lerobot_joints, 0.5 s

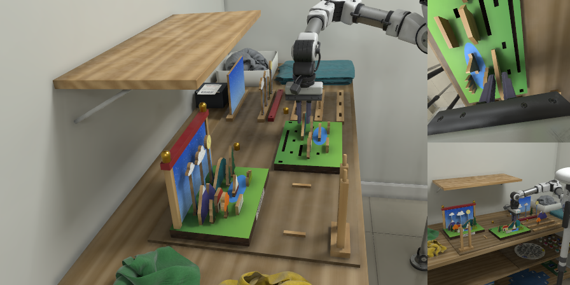R joints 27 103 -96 114 -80 78 -7, 634 223 83, 0 1 -100, 100 3 0, 16. Torso joints 630. Base. Camera 513 1434 635, 30 -84 -45, -95 -29 -9
{"j1.pos": 27.1, "j2.pos": 103.3, "j3.pos": -96.5, "j4.pos": 113.8, "j5.pos": -80.2, "j6.pos": 78.4, "j7.pos": -6.7, "grip.pos": 14, "t1.pos": 630.5, "forward.pos": 0.0, "left.pos": 0.0, "turn_left.pos": 0.0}

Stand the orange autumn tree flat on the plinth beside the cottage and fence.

{"j1.pos": 33.1, "j2.pos": 106.4, "j3.pos": -91.3, "j4.pos": 116.8, "j5.pos": -75.9, "j6.pos": 81.1, "j7.pos": -9.3, "grip.pos": 17, "t1.pos": 630.5, "forward.pos": 0.0, "left.pos": 0.0, "turn_left.pos": 0.0}
